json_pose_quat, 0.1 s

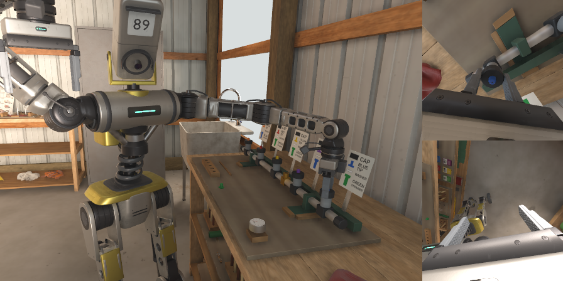R 255 -311 467, 0 0 -100, 0 -100 0, 110. L 557 400 132, 0 0 -100, -22 97 0, 45. Base. Camera 909 -460 499, -71 67 -23, 68 73 2
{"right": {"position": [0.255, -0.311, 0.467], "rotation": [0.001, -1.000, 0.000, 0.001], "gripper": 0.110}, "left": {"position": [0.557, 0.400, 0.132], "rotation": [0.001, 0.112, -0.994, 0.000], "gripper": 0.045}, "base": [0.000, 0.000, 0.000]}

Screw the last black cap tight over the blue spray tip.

{"left": {"position": [0.557, 0.400, 0.134], "rotation": [0.001, 0.065, -0.998, 0.000], "gripper": 0.035}}
